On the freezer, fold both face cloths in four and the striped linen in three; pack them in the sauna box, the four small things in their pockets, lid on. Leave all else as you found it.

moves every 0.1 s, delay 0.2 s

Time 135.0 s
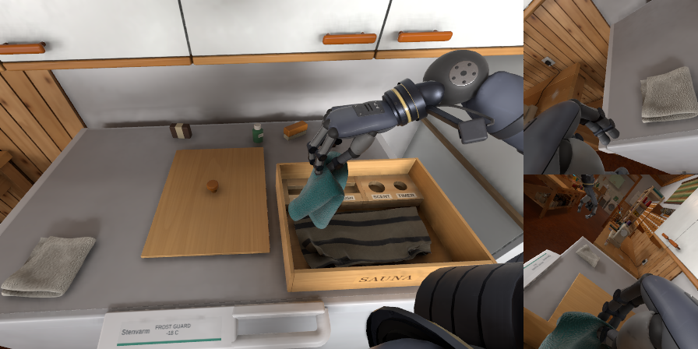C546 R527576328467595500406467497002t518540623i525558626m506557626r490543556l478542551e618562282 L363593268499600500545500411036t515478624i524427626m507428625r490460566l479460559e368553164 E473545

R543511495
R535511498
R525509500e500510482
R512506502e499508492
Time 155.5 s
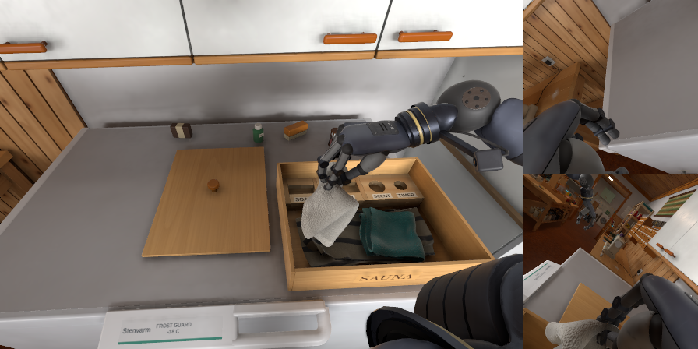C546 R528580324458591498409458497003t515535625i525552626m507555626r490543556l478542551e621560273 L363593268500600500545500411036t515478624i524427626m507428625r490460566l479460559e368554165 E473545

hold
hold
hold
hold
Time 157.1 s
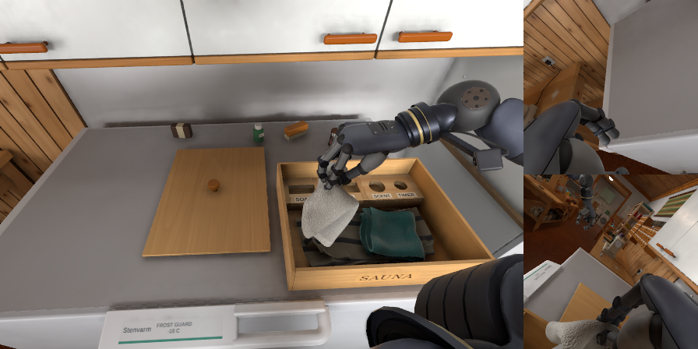C546 R528580324458591498409458497003t515535625i525552626m507555626r490543556l478542551e621560274 L363593268500600500545500411036t515478624i524427626m507428625r490460566l479460559e368554165 E473545

R498542500
R501545501e501505491
R504544501
R512540501501501498500
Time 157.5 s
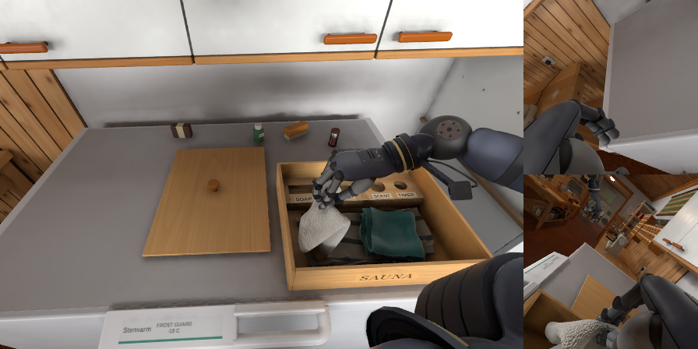C546 R528597324458591498409458496003t515535625i525552626m507555626r490543556l478542551e621560273 L363593268500600500545500411036t515478624i524427626m507428625r490460566l479460559e368554165 E473545

R521537502500501496500
R526533502500500495500
R528530501500499494500
R529526501500500493500
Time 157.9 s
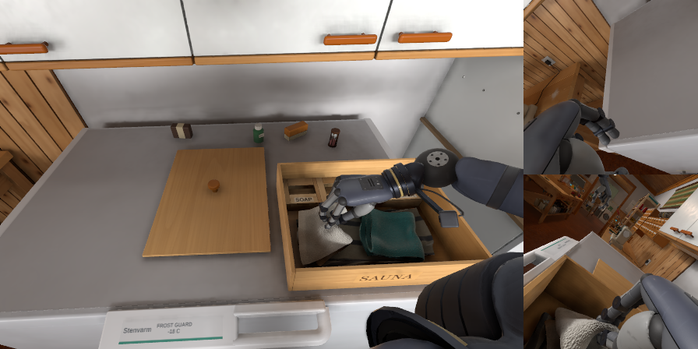C546 R535614324461592498408461497003t515535625i525552626m507555626r490543556l478542551e621561270 L363593268500600500545500411036t515478624i524427626m507428625r490460566l479460559e368554165 E473545

R528522502501500492500
R522517501501500493500
R516512501500500494500
R508507501
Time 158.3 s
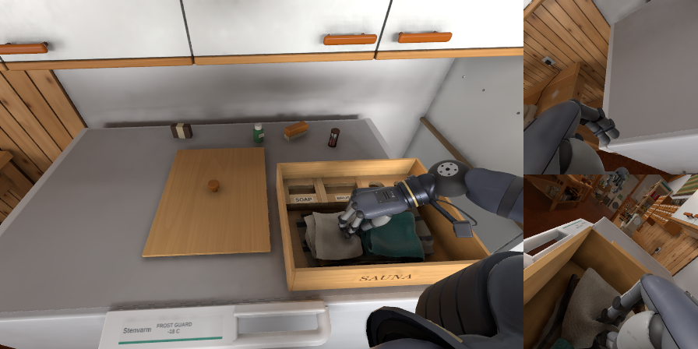C546 R549625325470595499405470496003t515535625i525552626m507554626r490543556l478542551e622561267 L363593268500600500545500411036t515478624i524427626m507428625r490460566l479460559e368554165 E473545

hold
R499503501
R499502501500500499500
hold
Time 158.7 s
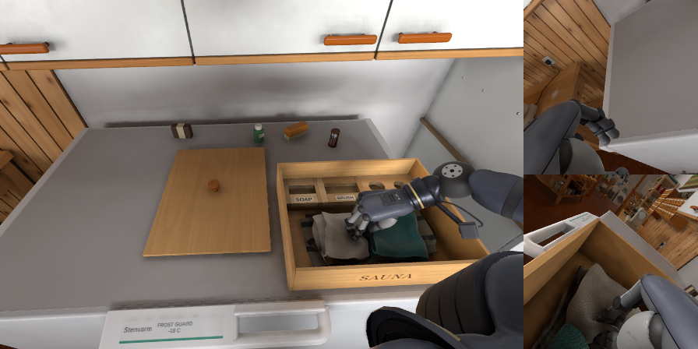C546 R553627325473596499404473496003t515535625i525552626m507554626r490543556l478542551e622560266 L363593269500600500545500411036t515478624i524427626m507428625r490460566l479460559e369554166 E473545

hold
hold
hold
hold
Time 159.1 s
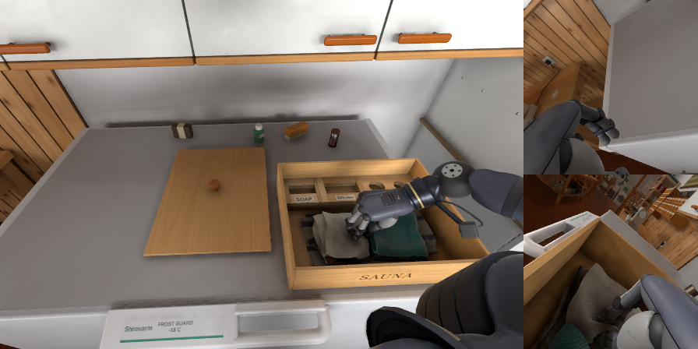C546 R553627326474596499404474496003t515535625i525552626m507554626r490543556l478542551e623560267 L364593269500600500545500411036t515478624i524427626m507428625r490460566l479460559e369554167 E473545

Rt506543476i493478489m498481488
Rt502523490i497494496m499494494r500499502l500500502
Rt500498498i500511499m500510499r500498507l501497505
Rt500488500i500516499m500515500r500498509l501497507
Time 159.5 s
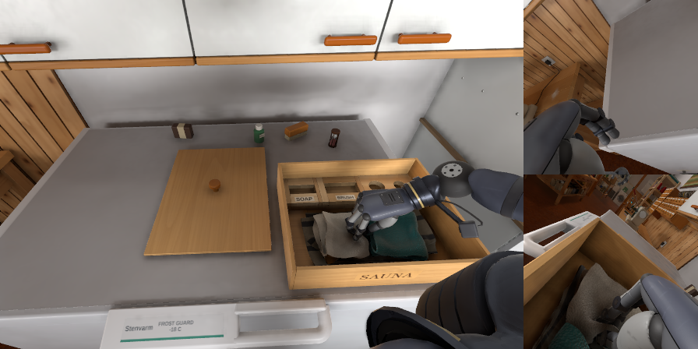C546 R553627326474596499404474496003t515535625i525552626m506554626r490543556l478542551e623560267 L364593270500600500545500411036t515478624i524427626m507428625r490460566l479460559e368554167 E473545

Rt500486500i499516498m500515500
Rt500488500i499513499m500512500r500500502l500500504
Rt500496500i499509499m500507500r500500501l500500502
Rt500501500m500500501
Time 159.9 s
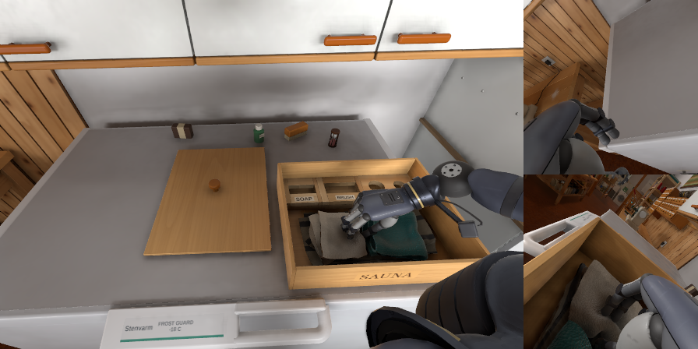C546 R553627326474597499404474496031t515524624i524569625m506570625r490540565l479539558e623560268 L364593270500600500545500411036t515478624i524427626m507428625r490460566l479460559e368554168 E473545

R496496499i500498501m500497501 L501500502
R494486499t500501500i501495501 L508496508
R495474499m500498500e501502488 L516492516
R497465499e501503486 L524488524
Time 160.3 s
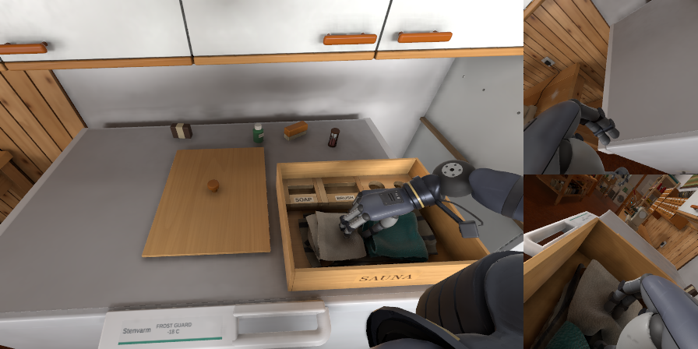C546 R552625325474596499404474496035t515523624i523574625m506572626r490540566l479539560e622560265 L364592269500600500545500411036t515478624i524427626m507428625r490460566l479460559e367554166 E473545

R498458501e501501488 L530485529
R496454503499502499500e500499494 L533484531
R489460509498507498500e500500500 L534483532
R478472515498512498500e500497507 L534483533
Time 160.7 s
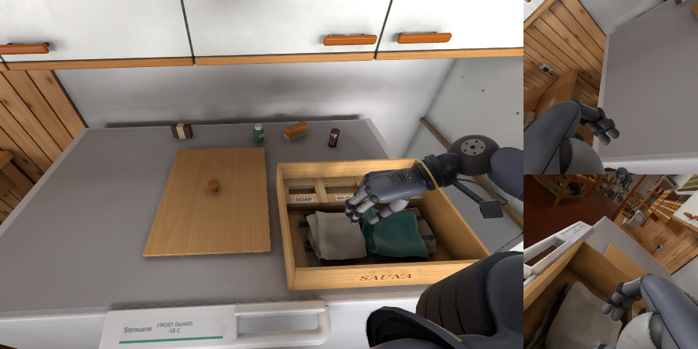C546 R552608325474597500403474497032t515523624i524570625m506571625r490540566l479539560e623560262 L377586281500600500545500411036t515478624i524427626m507428625r490460566l479460559e362555179 E473545

R470480519498516497500e499495514 L532484533
R467483519498517496500e499493517 L531484532
R468483517498517496500 L526487526
R469482515498518497500 L518491516
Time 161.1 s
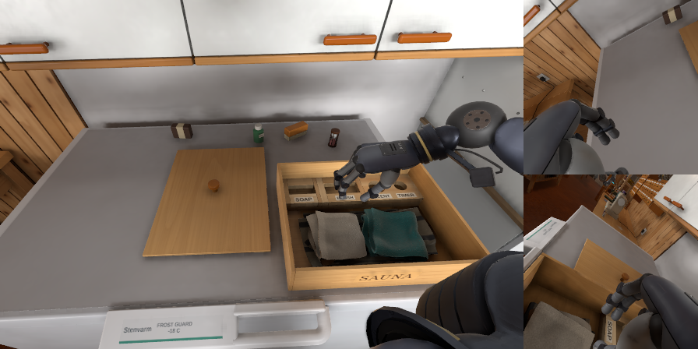C546 R544597330478597501403478513032t515523624i524570625m506571625r490540566l479539560e622558267 L390578293500600500545500411036t515478624i524427626m507428625r490460566l479460559e357554203 E473545

R469482512498518497500 L508495507
R470484510498518496500 L500499501
R471486511498518496500
R474488512497517496500
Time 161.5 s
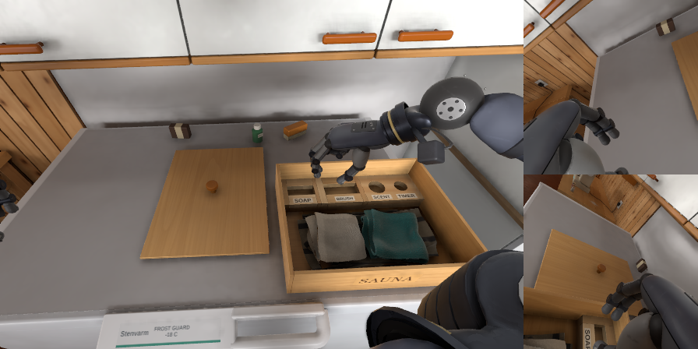C546 R529588337484599503410484541032t515523624i524570625m506571625r490540566l479539560e618554277 L399573299499600500545500411036t515478624i524427626m507428625r490460566l479460559e356551214 E473545

R478490512497517496500
R482492513497518496500
R485494511498518497500 L501502504
R487495509498517497500
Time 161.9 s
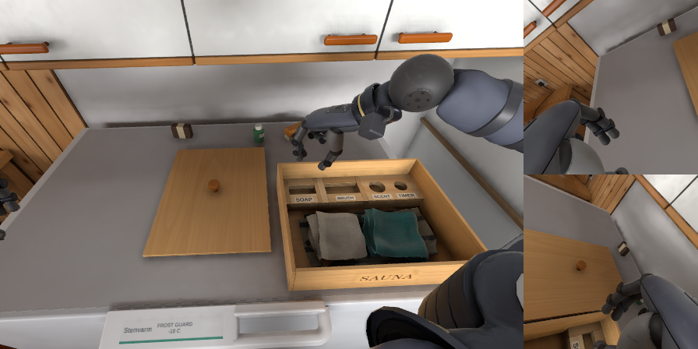C546 R521582343491600503423491564032t515523624i524570625m506571625r490540566l479539560e614554295 L400573300500600500545500411036t515478624i524427626m507428625r490460566l479460559e358552217 E473545

R488496506498517496500
R488496503498517496500
R489497500498515497500
R492498500499511497500
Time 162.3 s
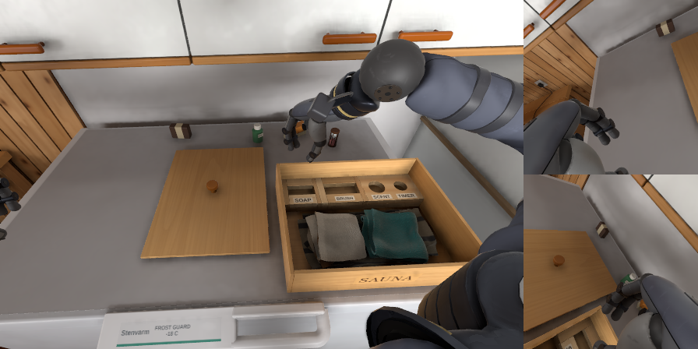C546 R516580345497600501443497582032t515523624i524570625m506571625r490540566l479539560e605554306 L399573300499600500545500411036t515478624i524427626m507428625r490460566l479460559e356551215 E473545

R495499500499506498500
R497501501
hold
hold
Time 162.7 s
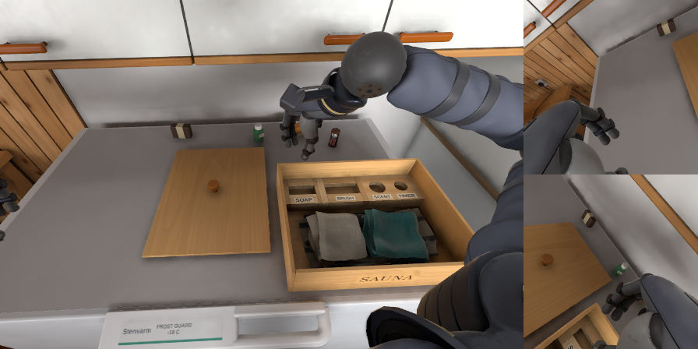C546 R515578346500600500455500589032t515523624i524570625m506571625r490540566l479539560e599553315 L399573300500600500545500411036t515478624i524427626m507428625r490460566l479460559e357551216 E473545

hold
hold
hold
L495503499
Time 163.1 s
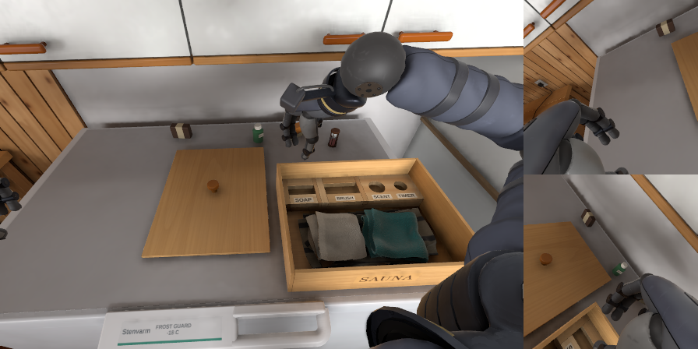C546 R515579346499600500455500589032t515523624i524570625m506571625r490540566l479539560e599553314 L400573300500600500545500411036t515478624i524427626m507428625r490460566l479460559e357551216 E473545

R496501499 L493504499
R497502500 L494504500
L496503502
hold
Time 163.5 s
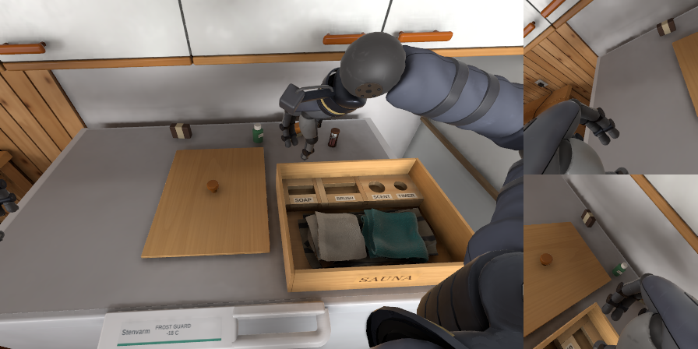C546 R515579346500600500455500589032t515523624i524570625m506571625r490540566l479539560e599553314 L398573300500600500545500411036t515478624i524427626m507428625r490460566l479460559e357552215 E473545

hold
hold
B500500498
B500500493
